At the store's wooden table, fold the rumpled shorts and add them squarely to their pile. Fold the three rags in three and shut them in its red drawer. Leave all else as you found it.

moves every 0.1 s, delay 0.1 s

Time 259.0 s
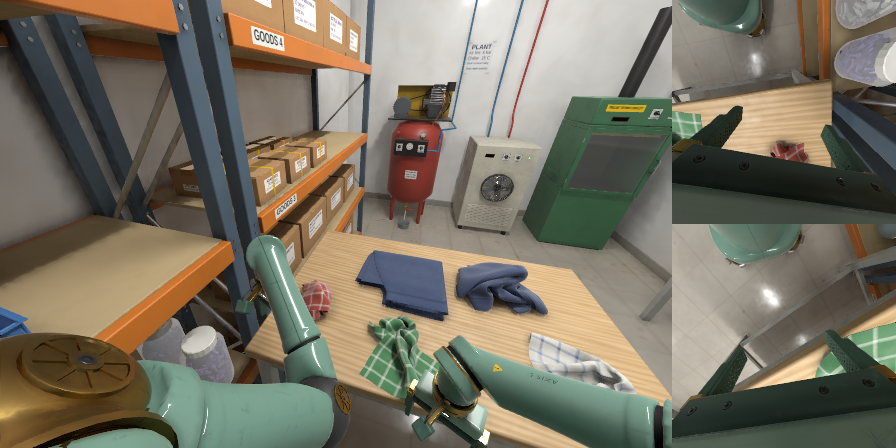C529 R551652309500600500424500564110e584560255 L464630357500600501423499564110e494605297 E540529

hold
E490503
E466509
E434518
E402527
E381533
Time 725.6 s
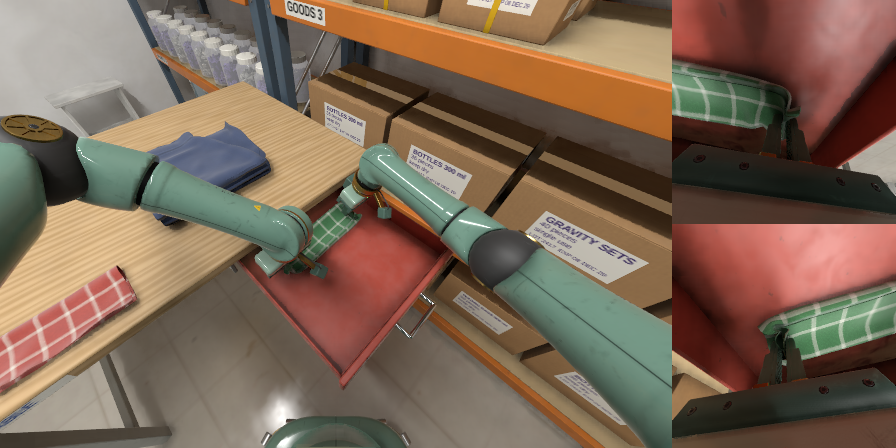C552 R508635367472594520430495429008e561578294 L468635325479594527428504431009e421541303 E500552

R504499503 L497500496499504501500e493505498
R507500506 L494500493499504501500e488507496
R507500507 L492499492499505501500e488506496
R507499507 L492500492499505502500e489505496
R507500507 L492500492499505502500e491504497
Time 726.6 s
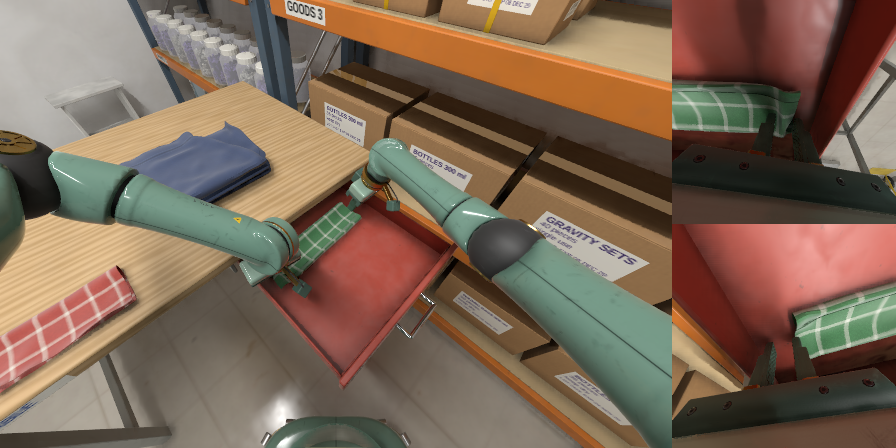C552 R514634372472594520430495429023e559574296 L463634319480594527417498444025e413544300 E500552

R511467489499500499500 L511467490496511502500
R511467488498500498505 L511467490496512502505
R510469484497502498500 L510469491495514501500
R510470480497504498505 L509471493495516501505
R511471478497505498500 L509471494496517501500
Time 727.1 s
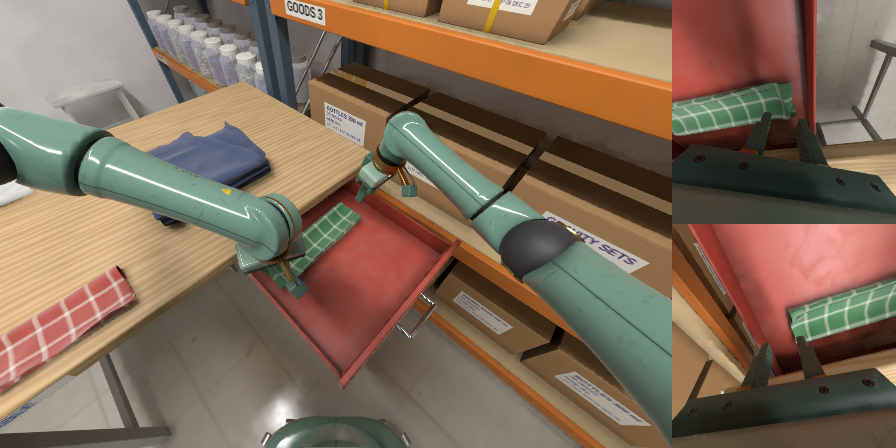C552 R520617365475595518428495430041e571574295 L468617314483595525406493466041e413532301 E500552

R511471478497505498506 L510471495496517501506
R511472478497505497500 L510472495496517501500
R510474479497504497500 L509474495496515501500
R506483486 L505484496497509501500
R502494495499501500500 L501495498499503500500
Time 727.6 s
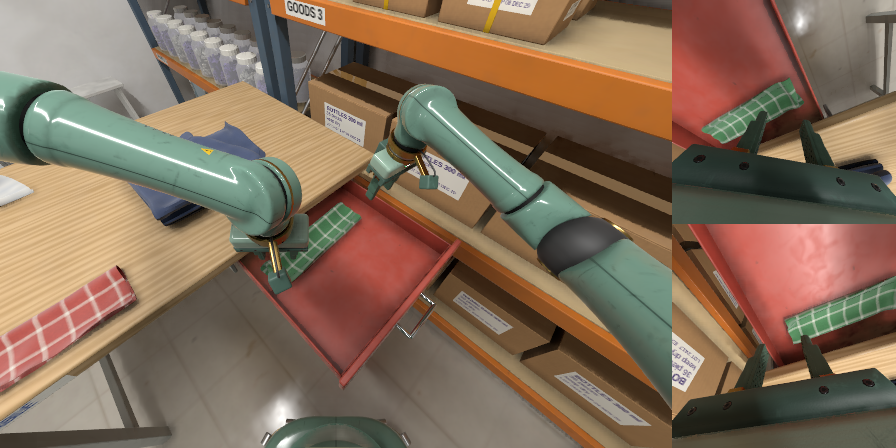C552 R525603354481597517422496437046e582571294 L473603312489597522401489496047e412523299 E500552

hold
hold
L500499500
hold
R500498494499502500500 L499498499500504501500
R501495486499505499500 L498496496499511502500
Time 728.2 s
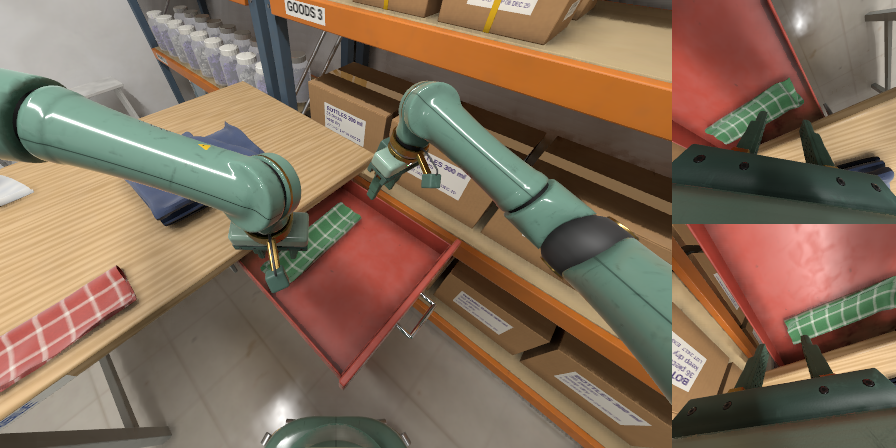C552 R525602353481597516422495438046e584570294 L473602312489597522401489498047e411522299 E500552

R503493480499506499500 L498494494498516502500
R503494479499507499500 L498493494498518502500
R502494479499507499500 L497493495498518502500
R502494479499507499500 L497494495499518502500
R502493478498507499500 L497494494499518503500
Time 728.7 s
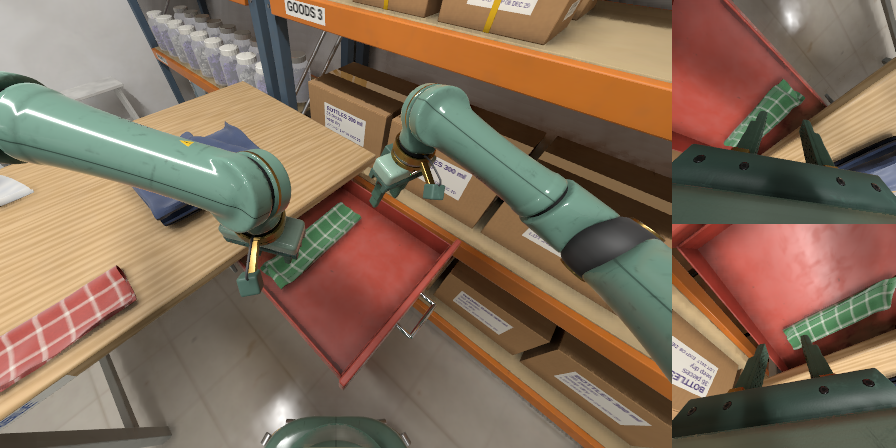C552 R526599344484597517415496447046e589568293 L471599309492597522404486526047e408522297 E500552

R503494478498507499500 L497494494498517503500
R503494479499507499500 L498493495498517502500
R502493478499507499500e508494498 L498493495498518502500
R502493478498507499500 L497494494498518503500
R502494478498507499500 L497494494498517503500
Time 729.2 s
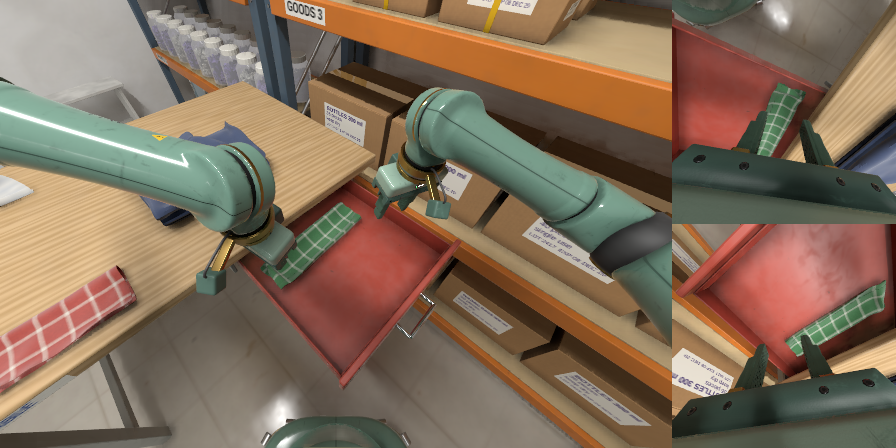C552 R528596333488598517409496459046e595565291 L470596307495598521419483557047e403522295 E500552

R503494479498507499500 L497494495498517502500
R503493479499507499500 L497493494498518502500
R502493479499507499503 L497493494499518502503
R502494478498507499500 L498493494499517502500
R502494479498507499500 L498494494498517502500
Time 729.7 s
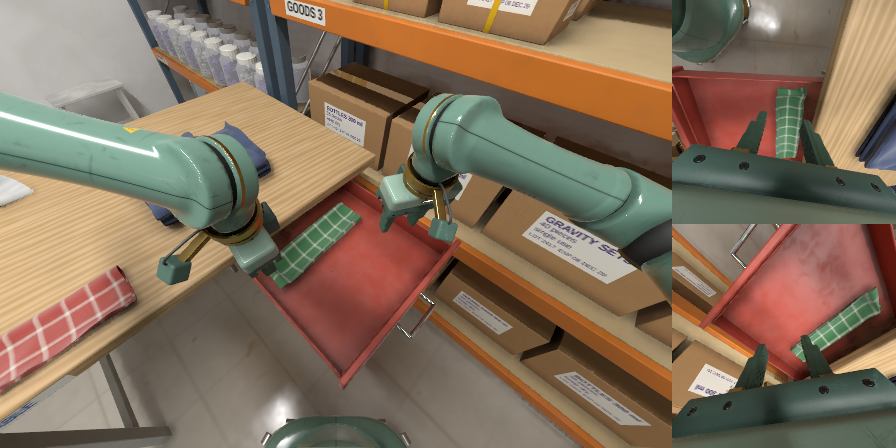C552 R529593321492598517404497472048e600559291 L468593304498598520444482581047e399522293 E500552

R503493479499507499500e504489501 L497494495498517503500
R502493478499507499500e503489501 L497494494498518503500
R502493478498507499500e503487501 L497494494498518502500
R503493479498507499500 L497494494498517502500
R503494479499507499500 L497493494499517502500
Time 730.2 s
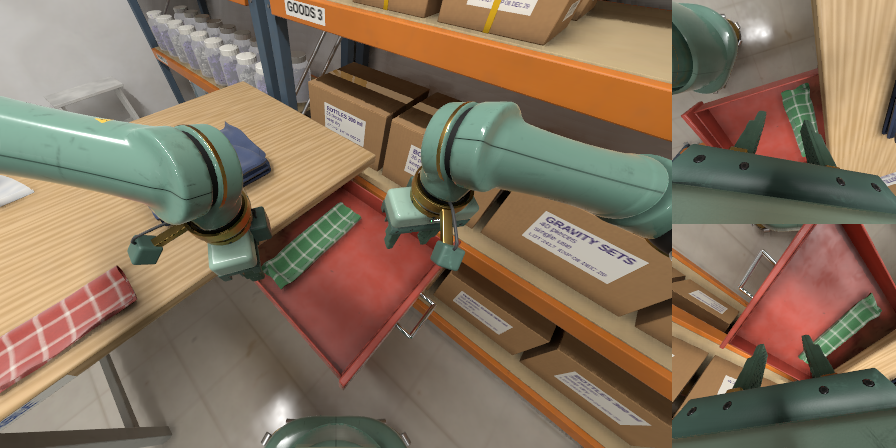C552 R531589308497599515401499487049e603550292 L467589301499599516479484596050e396522290 E500552

R502494479499507499500 L497493494499518502500
R502493478498507499500 L497494494498518502500
R501495483498506499500 L498495496498513502500
R501498492 L499497498499506501500
hold
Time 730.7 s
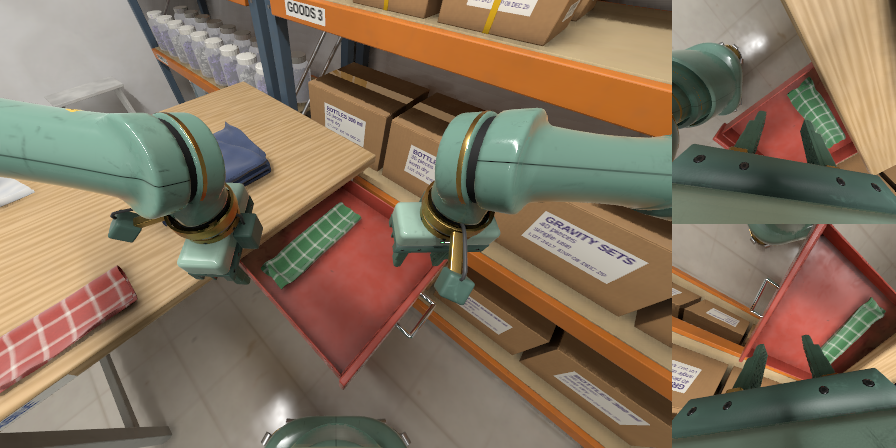C552 R532586299500599514400500499049e603544293 L465586298500599514507486599050e394522289 E500552

hold
hold
B501501502
B503504508
B505508517
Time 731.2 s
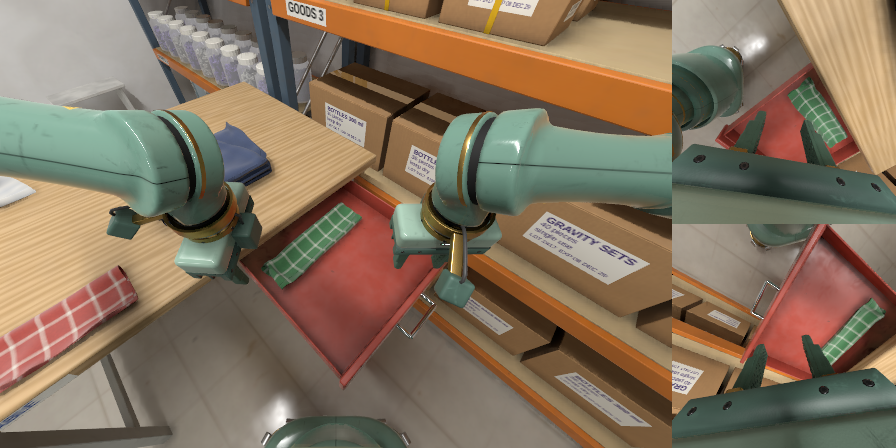C552 R532586298500599513400500500049e603543292 L465586298500599514508486599050e393522289 E500552

B508512527
B512516536
B515521544
B516524551
B518527557
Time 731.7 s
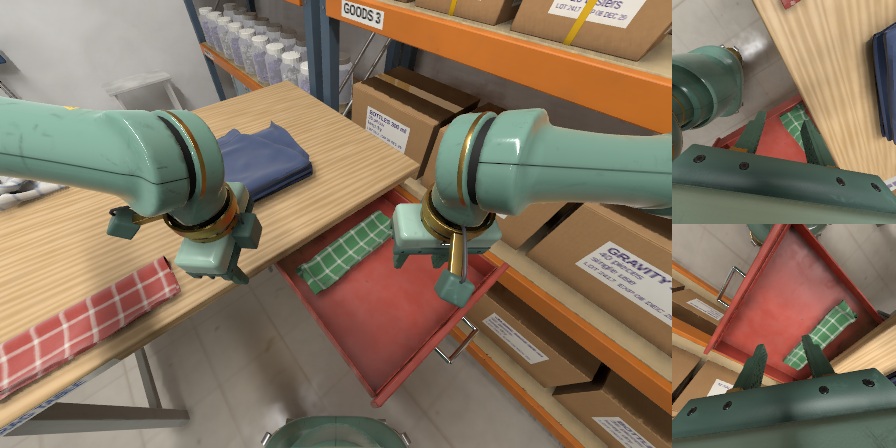C552 R532587298500599513400500500049e606544290 L465586298500599514508487599050e396522290 E500552

B520530562
B520532566
B521533570
B522533571
B522534570
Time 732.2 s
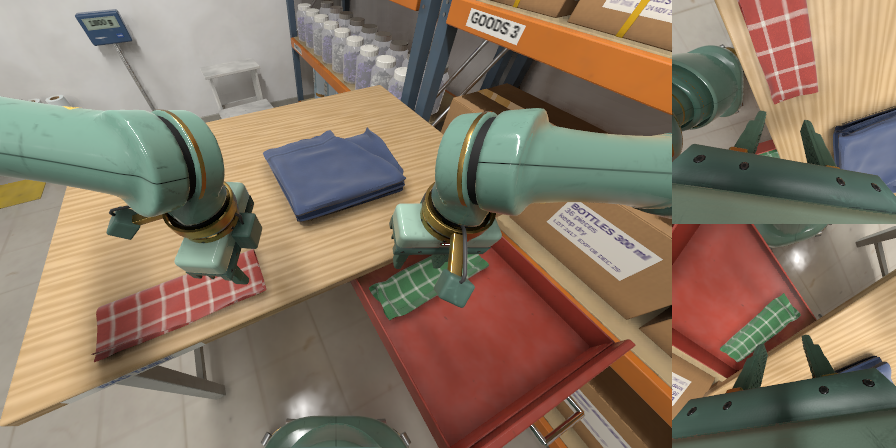C552 R532586298500599513400500500049e607544289 L465586298500599514508487599050e398522290 E500552

B522533569
B521532567
R500499499 B520530564
B518528559
B516525552
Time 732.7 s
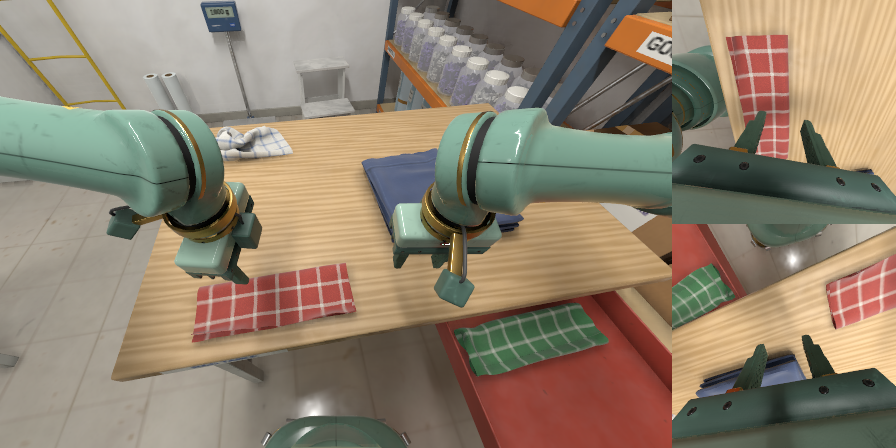C552 R532586298500599513400500500049e607543289 L465586298500599513508487599050e397522290 E500552

B515521545
B513518538
B509514529
B506509520
B504505511
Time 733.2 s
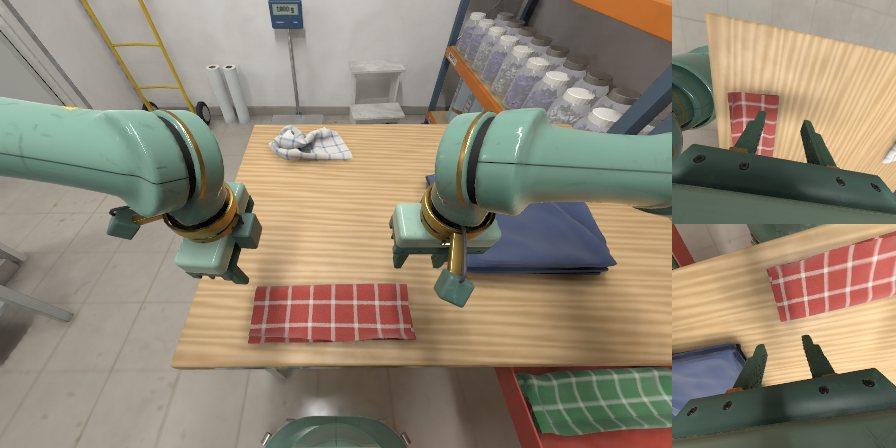C552 R532586298500599513400501500049e605543291 L465586298501599513508487599050e395522289 E500552

hold
hold
hold
hold
hold
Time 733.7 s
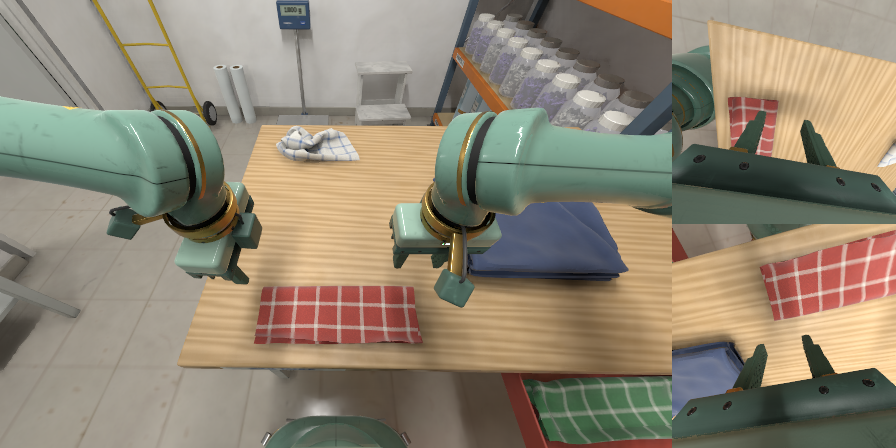C552 R532586298500599513400500500049e603543293 L465586298500599514508486599050e393522289 E500552

R500502497 L502502497500507500500
R500505495500500501500 L503505494500515501500
R500506494499500502500 L503506494500517501500
R500506494 L503507494500517501500
R500506494499500501500 L503507494500517501500
